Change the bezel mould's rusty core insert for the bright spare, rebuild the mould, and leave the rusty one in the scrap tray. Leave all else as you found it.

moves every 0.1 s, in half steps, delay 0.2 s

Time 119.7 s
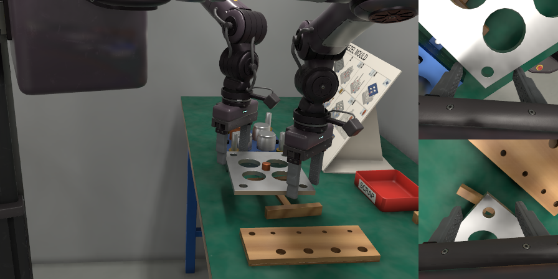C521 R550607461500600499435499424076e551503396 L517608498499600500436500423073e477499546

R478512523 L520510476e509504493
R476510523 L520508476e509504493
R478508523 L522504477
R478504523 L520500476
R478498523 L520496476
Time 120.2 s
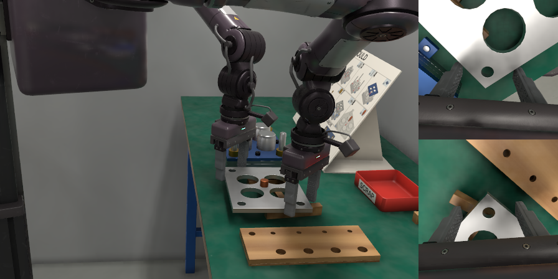C521 R550615461500600499435499424076e550507398 L517615498500600500436500423073e479502545

hold
hold
R483498515507500505510 L513496484496502494510
R491496507505502504507 L507496492497504497500
R496496499504502501500 L500494500498504499500
R503494493503502499500 L495492507498504499500
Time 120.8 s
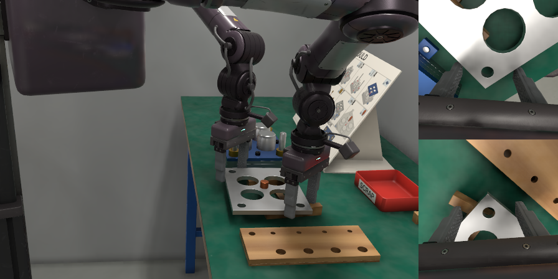C521 R550615461500600499435499424076e550507398 L517615498500600500436500423073e478502545

R505484487e503486497 L490484509
R500468494500502500500 L495470502
R499448497 L499448497
R498434499 L499434497
R498428499 L501426498e492458503
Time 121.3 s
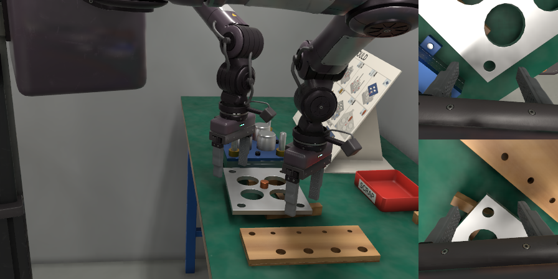C521 R551610460500600500434500425083e551503395 L516610500500600500434500425083e476499547

R498430499500500500460 L499430497502500501460
R498444499500500500460 L499444497502500501460
R498464499498500499460 L498464499500500500460
R499482497 L498480499
R498494499500500500471
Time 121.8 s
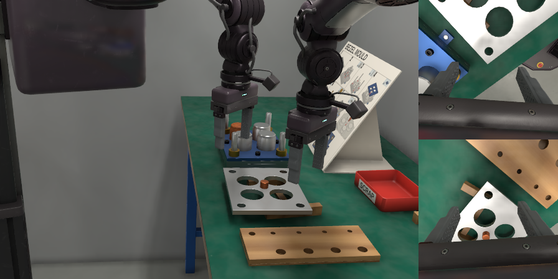C521 R551593460500600500434501425077e551494392 L516593499500600500434500425083e473490549

L498500499500500500472
hold
R499498497
L499498497
hold
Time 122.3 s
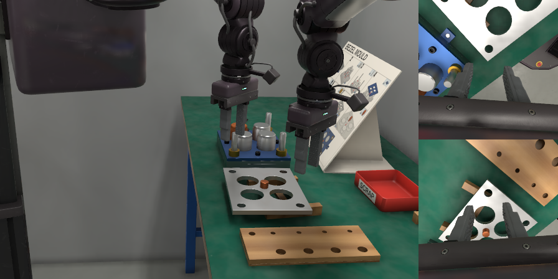C521 R551592460500600500434500425040e551494392 L516592500500600500434500425040e472490549

hold
hold
B501503500
B505511501
B511523503
B517536504
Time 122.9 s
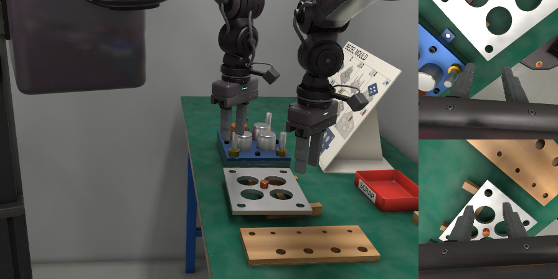C521 R551592461500600500434501425040e551494394 L516592501500600500434500425040e472490551

B522546505
B524552506
B525554507
B526554507
B525552506
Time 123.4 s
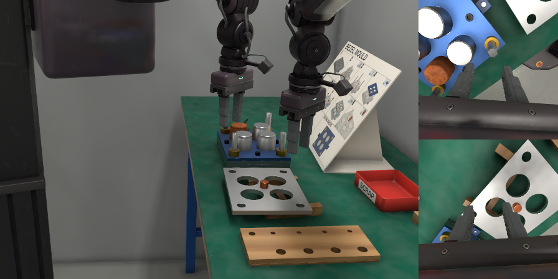C521 R550592492500600500436500423040e553494424 L515592531500600500436500423040e470490579

B522546505
B518538504
B513528503
B507516502
L499496491502500501500
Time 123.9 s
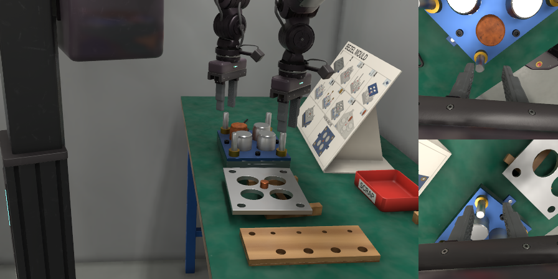C521 R550592521501600499437500422040e553494452 L514592559500600499437500422040e468490606

hold
hold
hold
L497502507
hold
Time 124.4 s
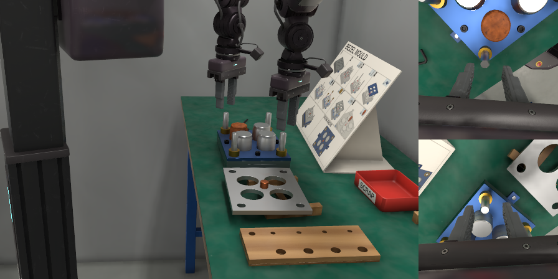C521 R550592520500600500437500422040e553494453 L514592558500600500437500422040e468490606

hold
hold
hold
hold
R497518501506500507500 L501518498496500494500
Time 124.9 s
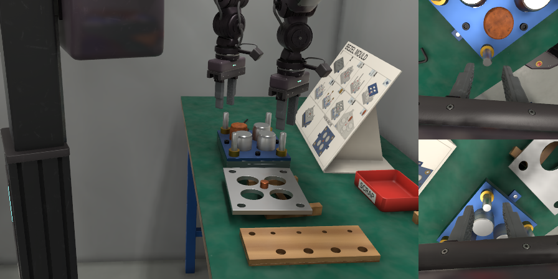C521 R550592521500600500437500422040e553494453 L514592559500600500438500422040e468490607

R497538503510500513500 L503538499490500487500
R497560503516502519500 L504560500485502479500
R496572505519502523500 L507572499482502475500
R496562500513502516500 L503562499487500484500
R498542499 L500540500
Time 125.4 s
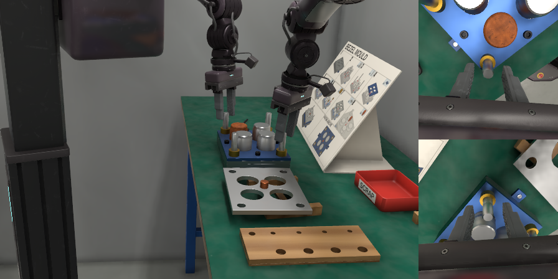C521 R549604522487599511437500423040e554503448 L515604559513599489437500423040e460498612

R498520499 L498520499
R497506497 Le507496499
hold
R499498497500500500483 L499498497501500498483
hold
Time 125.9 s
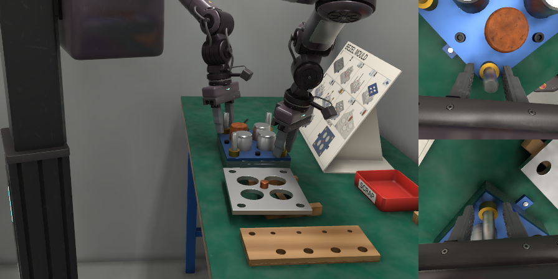C521 R549610522485598513436500423040e554507448 L515610559516598487437500422040e459501612

hold
hold
hold
hold
hold
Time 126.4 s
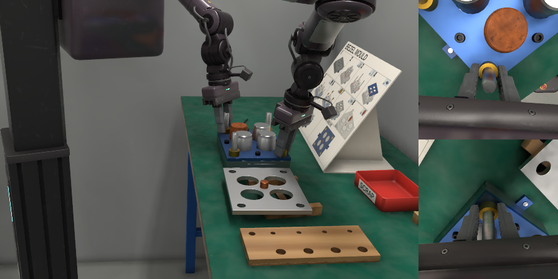C521 R549610522485598513436500423026e554507448 L515610559516598487437500422026e459501612

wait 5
R499484497 L498484499
R499466497 L498466499
R499440497 L498440499
R498420499e504458491 L498420499
R508410497 L495412507
R520420493 L487420516
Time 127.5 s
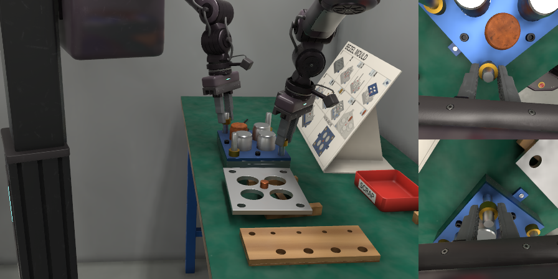C521 R549598522485598513436500423026e554501445 L515598560516598487437501422026e455496613

R548464489 L474464539e450480512
R568516486 L465516555
R551560490 L475560542
R521584496 L490586520
R505594498e497546529 L497594503
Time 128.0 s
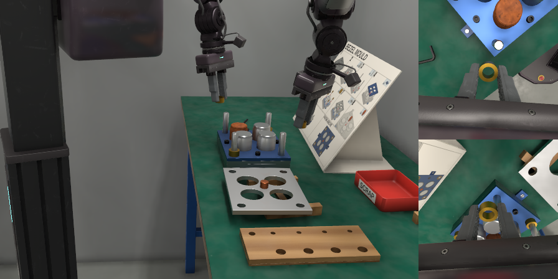C521 R561594520485598513436500423026e554498444 L510594569516598487437500422026e443494616

R500592496e494542530 L499590497
R498572495e494538521 L497572497
R497552497501500498500 L497550497e511540494
R498536499 L496534499
R498524499 L498522499500500500500
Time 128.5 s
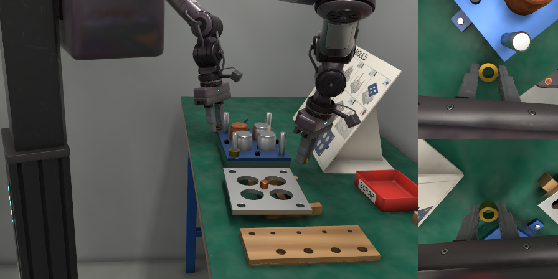C521 R562616520485598512436500423026e553509450 L509616570516598487437500422026e449505615

L500510500
R499502497
L499498497
hold
hold
hold
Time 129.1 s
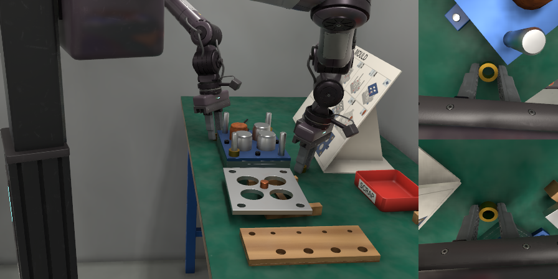C521 R562620520485598513436500423026e553511451 L509619570516598487437500422026e449507615

R499498497500500500514 L499498497500500500514
hold
hold
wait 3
R498490499 L498492499
R498476499 L498478499
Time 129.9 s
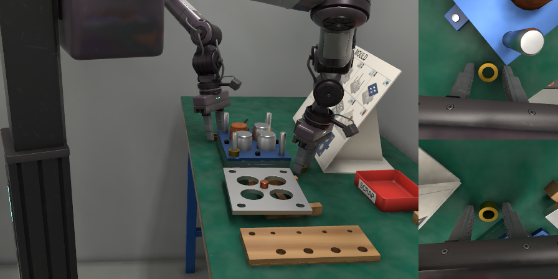C521 R562619520485598512436500423040e553511451 L509619570516598487437500422040e449507615

R499452497 L499456497
R497424497 L499430497
R497406497 L499412497
R499400497 L498406499e483458506
R484410498500504500500 L508410497500504500500
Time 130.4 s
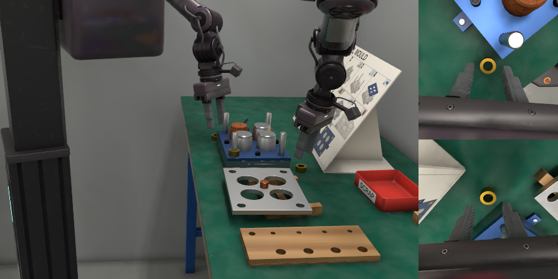C521 R562604520485598513436500423040e554503446 L509605570516598487437500422040e444501616

R456428497500510500500 L526420493500508500500
R431454496499518502500e503482477 L550444488502516501500
R412480495499524502500 L576474483502524501500
R403498495500526500500 L591494478499528502500
R400502497500526500500 L593500477499530502500
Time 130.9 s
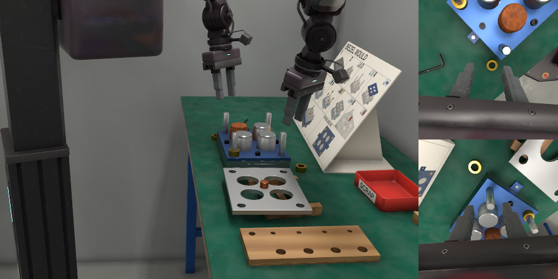C521 R548588520487598515427500432040e554496439 L520588568515598486428501430040e451493615

R398502496500526500500 L592502481500530500500e593494456
R396502495500526500500e500514522 L589508482501528498500
R415524496500522500500 L569530484501522498500
R447560498499514502500 L534564490
R475582498 L512580498501504498500
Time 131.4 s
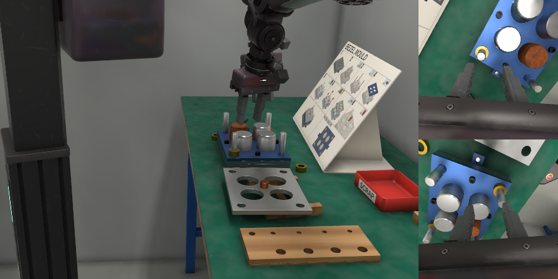C521 R522590519491598517413501451040e554501442 L544591562509598483413500451040e474493603

R491578501 L502574501
R498562499 L497556501e513528488
R499544497 L496538500e508516490
R499524497 L496520499
R499508497 L497508497
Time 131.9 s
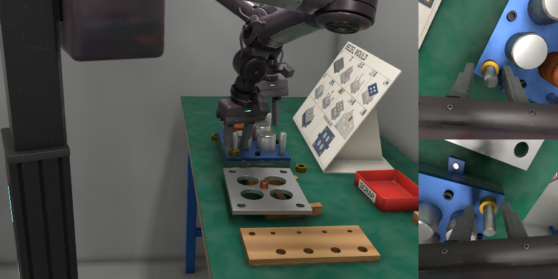C521 R519609520491598517412500453040e553512445 L546608562509598483412500453040e479502599

L498500499
hold
R498498499503500499483 L498498499500500500483
hold
R498500499500500500500
hold
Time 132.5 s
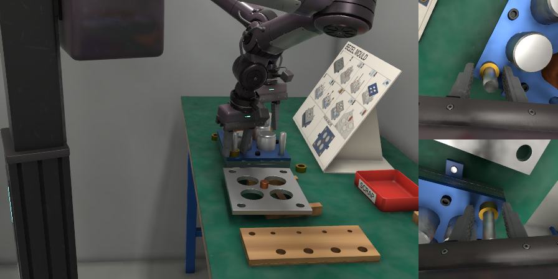C521 R519610519491598518412501453040e553513444 L545610562510598483412500453040e479503599

hold
hold
hold
hold
R498484499 L498490499
R498464499 L498480499
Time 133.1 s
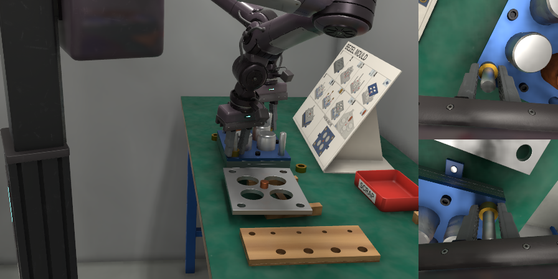C521 R519610519491598518412500453026e553513445 L545610562509598483412500453026e479503599

R499436497 L498460499
R501414498e507448492 L498444499
R514410493 L498432499
R531422487 L498428499
R560454479 L500432504500506500500
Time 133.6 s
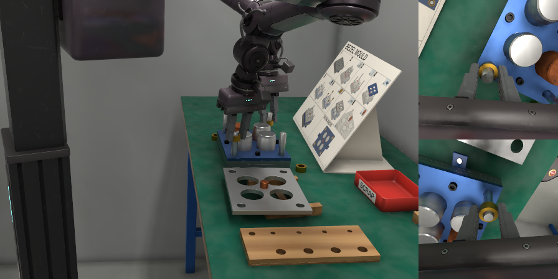C521 R520595519491598518412501453026e554503442 L545600562510598483412500453026e477497601

R585486471 L506444513500514500500
R597502468 L517470528500528500500
R597504468 L522496541500540500500e526488478
R597502468 L521518545500542500500e533496472
R595502467 L519534540500536500500
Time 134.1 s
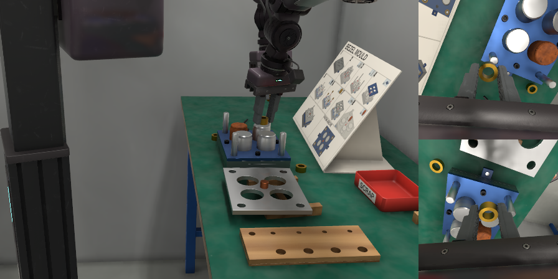C521 R540587512491598518412500453026e553498429 L548587567507598481405501467026e477490601

R595506467e498496484 L510552523500524500500
R587516470e501496496 L501566507501510498500
R562546480e504512512 L497574501
R533578487 L497574501
R512596496 L498568499
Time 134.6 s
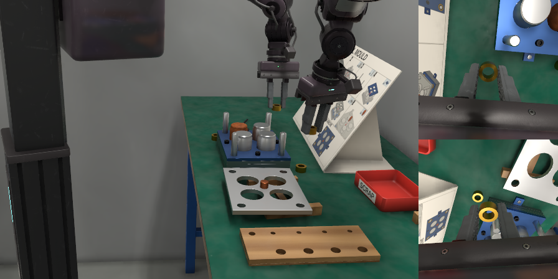C521 R566591504491598518412500453026e552498425 L552601574502598480400500490026e484497595

R503596499 L497558501
R496580499 L497540501
R496560499 L496528500
R496538500 L496520499
R496524500 L496514499
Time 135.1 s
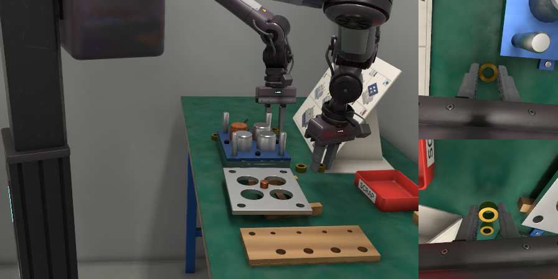C521 R569615503491598517412500453026e553509430 L552616574503598480401501490026e486506592

R497512501 L496506499
hold
R498498499
hold
hold
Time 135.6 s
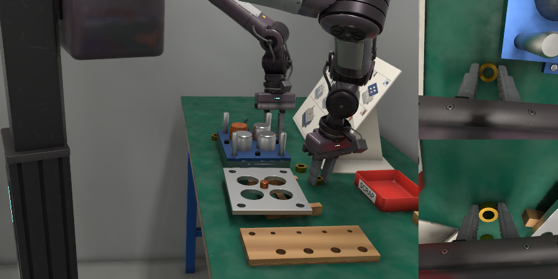C521 R569620503491598517412500453026e552512431 L552619574503598480401501490026e486508591

hold
L497498501
R497498501
hold
hold
hold
R498498499500500500514 L496500500500500500514
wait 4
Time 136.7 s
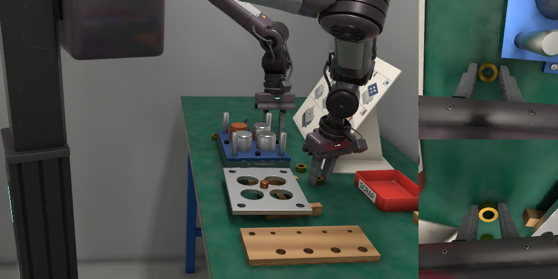C521 R569620503491598517412500453040e552512431 L552619574503598480401500490040e486508591

hold
R498494499 L498490499
R498488499 L498476499
R498476499 L498452499
R496462500e503478497 L496426499
R496446500e504470495 L496406499
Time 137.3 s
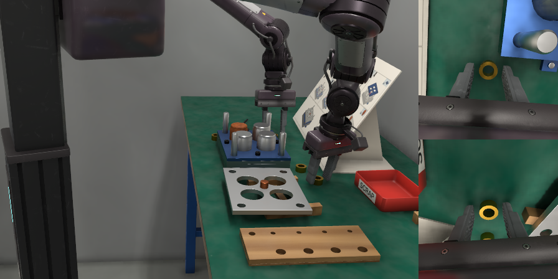C521 R569617503491598517412500453040e552510430 L552614574503598480401501490040e485505593

R496434499 L496396499
R498428499 L488406514502506501490e489438506
R497426501 L475428540506516500500e484446509
R490430509498496499490 L463454565511524500500
R477438519495488496500 L454480583513530499500
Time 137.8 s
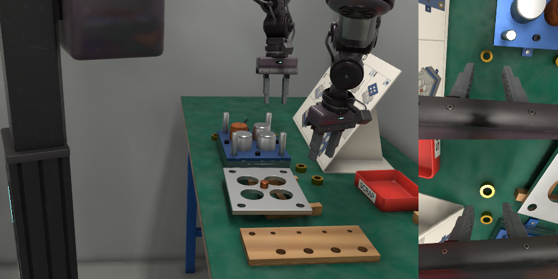C521 R569600503491598518412501453040e553501426 L549590578502598483400501495040e479488598

R466454532492482493500 L449496596513536499500e466496525
R456476540488476491500 L447502599516536498500e465510527
R451494547488472491500 L451514590516534498500e465522527
R450504549488470491500 L458534578513530499500e477532519
R455508542488472491500 L469556555509520499500e492540510
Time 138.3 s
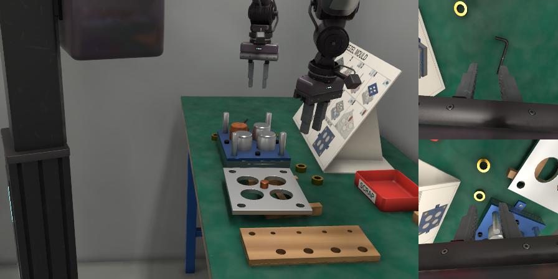C521 R559590512495599509422502437030e554496437 L537589603500600496404502527030e469487606

R462506535490476492500 L486570524504510500500e509550499
R471504525493484495500 L497566503e517548494
R481504516497490497500 L500548496
R490502504499494497500 L500524494
R496498500 L500506496
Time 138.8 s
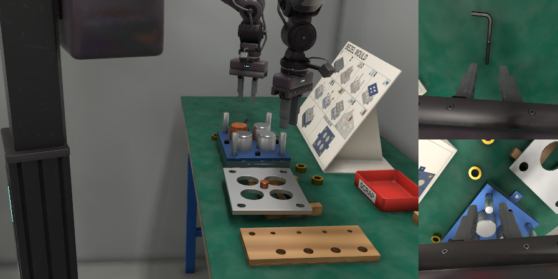C521 R551592522500600500436500424030e554495453 L534605611500600499407500536030e468498607

hold
hold
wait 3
R498500495 L500496496
hold
L500498496
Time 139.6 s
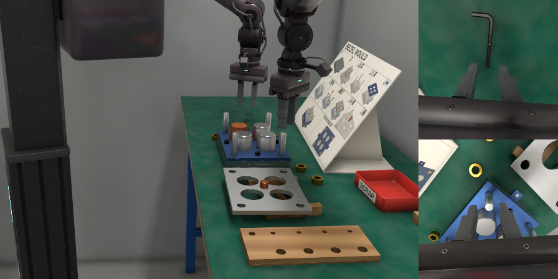C521 R550592522501600500436501423030e553495453 L534606611500600500407500536030e469498607

hold
hold
L497506497
L497518497
L496532499
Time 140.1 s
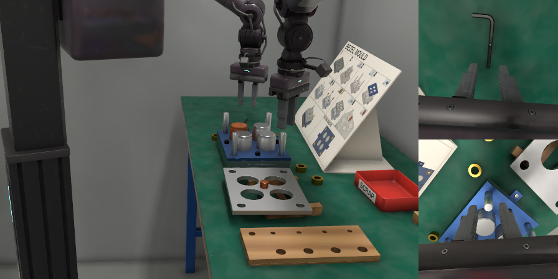C521 R550592522501600500436501423030e553495453 L534607610500600500407500536030e469499607

L496542499502500501486
L496542499
L497536497
L497526497
R499498497 L499518497
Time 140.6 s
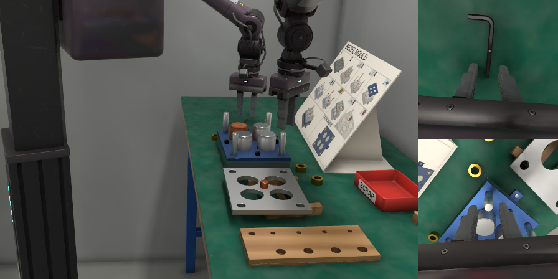C521 R550592522501600500436500423030e553495453 L533617610500600500407500536024e472505605

L499508497
hold
hold
L498498499500500500484
hold
hold
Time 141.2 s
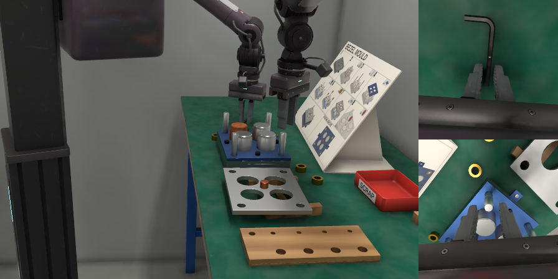C521 R550592522501600500436501423030e553495453 L533620610500600500407500536016e472507604

hold
hold
hold
hold
hold
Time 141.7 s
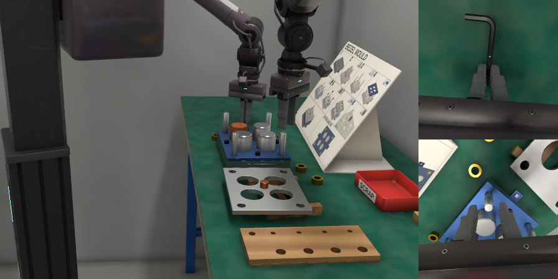C521 R550592522501600500436501423030e553495453 L533620610500600500407500536006e472507604

R499496497501494503495 L497484497
R500492500505488504500 L498468495499498497500
R500486504510478508500 L500446485497484497500
R500482506513466512500 L499428470494466493500
R499476508520454515500e502484473 L501418449489446489500
R497468512525442519500e503482471 L501418434482430486500
